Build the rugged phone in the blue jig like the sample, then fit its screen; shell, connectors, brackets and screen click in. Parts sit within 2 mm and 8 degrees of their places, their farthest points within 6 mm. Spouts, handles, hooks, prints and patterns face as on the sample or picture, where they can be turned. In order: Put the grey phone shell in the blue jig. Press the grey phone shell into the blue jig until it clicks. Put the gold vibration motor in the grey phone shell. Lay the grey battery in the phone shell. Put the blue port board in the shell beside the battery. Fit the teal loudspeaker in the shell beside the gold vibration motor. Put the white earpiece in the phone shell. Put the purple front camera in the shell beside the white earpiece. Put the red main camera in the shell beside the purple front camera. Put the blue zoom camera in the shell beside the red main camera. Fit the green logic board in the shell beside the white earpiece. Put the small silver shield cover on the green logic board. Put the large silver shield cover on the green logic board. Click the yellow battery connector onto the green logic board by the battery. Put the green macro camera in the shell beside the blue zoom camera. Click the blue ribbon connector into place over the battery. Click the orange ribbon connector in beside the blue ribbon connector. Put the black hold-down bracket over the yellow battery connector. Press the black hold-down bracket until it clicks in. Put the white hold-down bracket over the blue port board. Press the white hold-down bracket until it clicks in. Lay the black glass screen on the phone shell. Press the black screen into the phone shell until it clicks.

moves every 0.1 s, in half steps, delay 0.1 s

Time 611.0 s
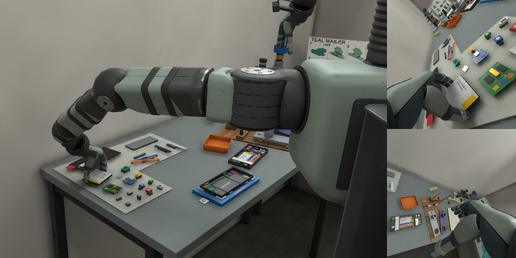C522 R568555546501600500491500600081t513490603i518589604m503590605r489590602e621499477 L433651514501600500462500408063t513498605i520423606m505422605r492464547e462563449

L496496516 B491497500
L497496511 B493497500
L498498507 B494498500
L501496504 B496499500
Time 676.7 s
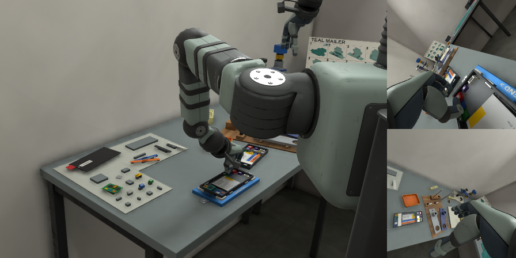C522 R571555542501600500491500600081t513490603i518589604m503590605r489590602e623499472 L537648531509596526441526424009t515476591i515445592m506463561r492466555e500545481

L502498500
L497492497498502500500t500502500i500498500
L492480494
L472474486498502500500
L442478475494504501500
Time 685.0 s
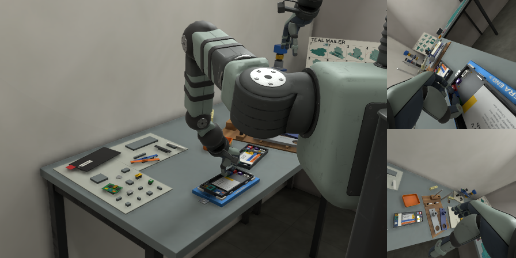C522 R571555542501600500491500600081t513490603i518589604m503590605r489590602e623499472 L534651527504599510440511421006t514475591i515451592m506463556r492465550e505541483

Lt500500501
L502496500t500499500i499497500
L502494500
L502490500t500499499m500500502r500500501
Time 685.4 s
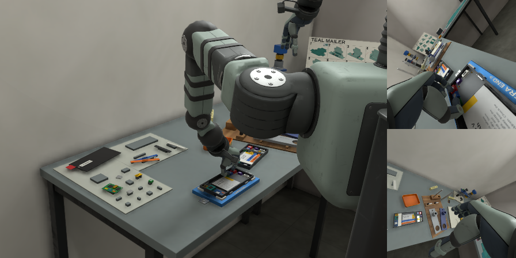C522 R571555542501600500491501600081t513490603i518589604m503590605r489590602e623499472 L534651527504599510440511421009t514476591i515447592m506463556r492465550e505541483

L501488498m500500504r500501503
Lt500499500m500500505r500501504
Lr500501504
Li500501500m499500502
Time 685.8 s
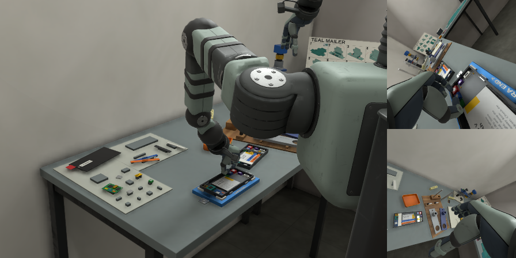C522 R571555542501600500491501600081t513490603i518589604m503590605r489590602e623499472 L534649527504599510440511421008t514475590i515446592m506463560r492466553e505540482

hold
L501496498t500502500i500498500m500500501
L495486495t500505500i500495500m500500501
L482476492500498500500t500504500
L454476482498496500500
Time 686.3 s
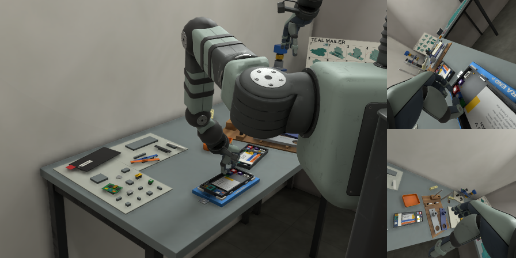C522 R571555542501600500491501600081t513490603i518589604m503590605r489590602e623499472 L533648527504599510440511421010t514477591i515444592m505463562r492467555e505539482

L427482473496494501500
L409486467496494501500
L403490464496494501500
L399492465497492503500
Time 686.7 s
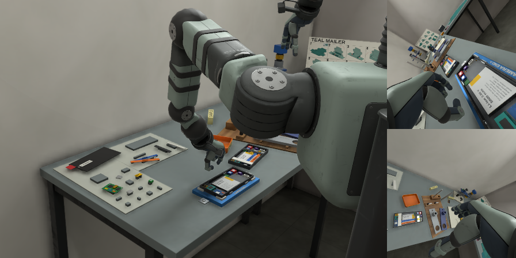C522 R571555542501600500491500600081t513490603i518589604m503590605r489590602e623499472 L519644522504600508443509418014t514479591i515442592m505464562r492467555e496534477

L401494467497492503500
L403494466496492501500
L401498465496492501500
L401500465496492501500
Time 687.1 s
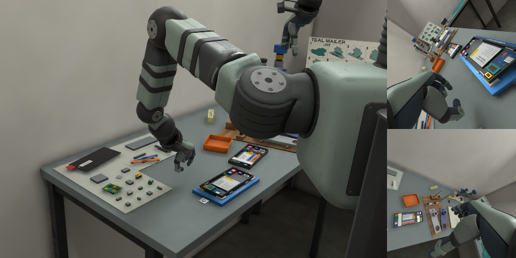C522 R571555542501600500491501600081t513490603i518589604m503590605r489590602e623499472 L496643515502600506448506415014t514479591i515442592m505464562r492467555e485533469

L401500465496492501500
L401502465496492501500
L403504466496494501500
L405508466497494503500
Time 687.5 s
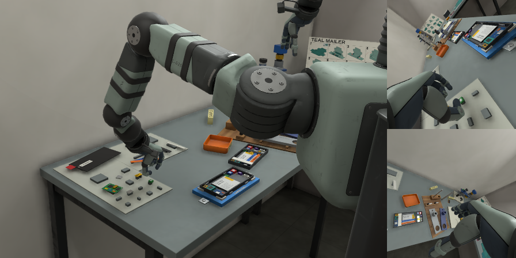C522 R570555542501600500491501600081t513490603i518589604m503590605r489590602e623499472 L473644508502600503454503411014t514479591i515442592m505464562r492467555e476536461

L412510468497492503500
L428516475496494501500
L448522480498496500500
L474522488
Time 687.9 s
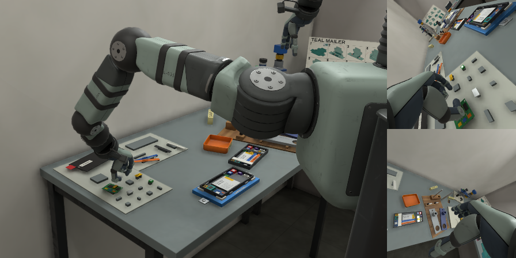C522 R571555542501600500491500600081t513490603i518589604m503590605r489590602e623499472 L454647502501600500458500409014t514479591i515442592m505464562r492467555e469544454

L495520495
L504510499
hold
L504498499
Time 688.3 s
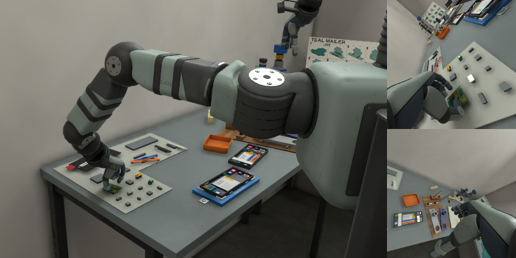C522 R571555542501600500491501600081t513490603i518589604m503590605r489590602e623499472 L450651500501600500459500409014t514479591i515442592m505464562r492467555e468550452

hold
Lt500498500i500502500
L501502498498498500500t500495500i500506500
L501508498
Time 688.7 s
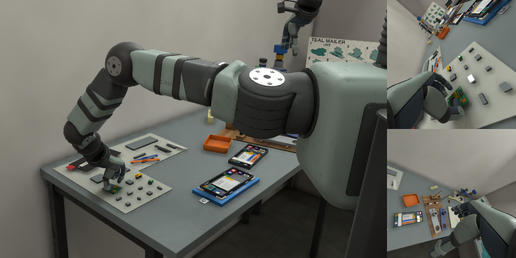C522 R571555542501600500491501600081t513490603i518589604m503590605r489590602e623499472 L450651500501600500459500409012t514478591i515443592m505464562r492467555e468550453

L503504497500498500500i500506500
Li501506500
Lt500499500i501506500
Lt500502500i500501499
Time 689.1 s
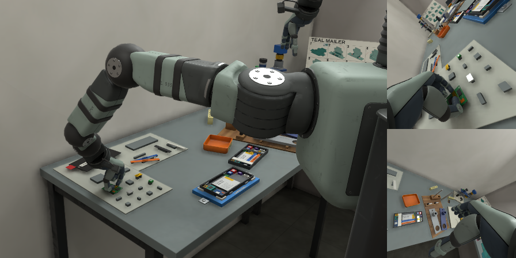C522 R571555542501600500491501600081t513490603i518589604m503590605r489590602e623499472 L450653500501600499460499408005t514474591i515449593m505464562r492467555e468551453

Lt500499498i500503497m500500499
Lt501497498i501504497m500500497r500500498
hold
L502498500i501505498m500500497r500500497
